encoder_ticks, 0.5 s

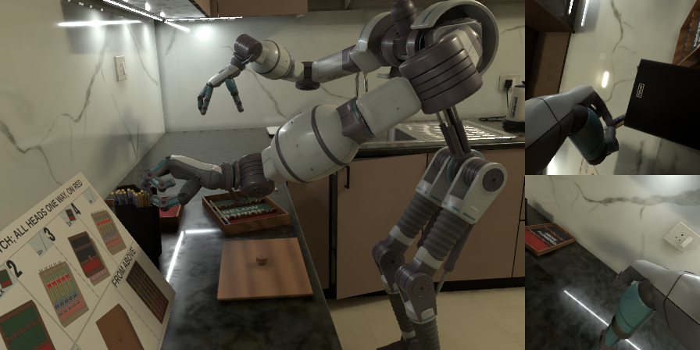R joints 74 65 -40 121 -124 82 -135, 677 -332 1066, 0 0 -100, 100 0 0, 119, tips 21 -14 152, 30 130 154, 6 130 155. L joints 107 57 -114 93 -41 -52 92, 914 408 974, 81 43 -39, -58 51 -64, 0, tips 25 -49 133, 28 -67 135, 9 -54 85. Torso joints 471. Base. Camera 814 1361 1284, -16 -95 -28, -98 18 -4
2886,2792,1594,3423,636,2984,507,119,21,-14,152,30,130,154,6,130,155,3263,2700,749,3109,1586,1459,3096,0,25,-49,133,28,-67,135,9,-54,85,471,0,0,2048

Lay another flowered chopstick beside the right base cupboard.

2888,2792,1595,3424,637,2985,507,119,21,-14,152,30,130,154,6,130,155,3310,2741,739,3130,1620,1497,3071,0,25,-52,132,28,-65,134,9,-55,81,470,0,0,2048
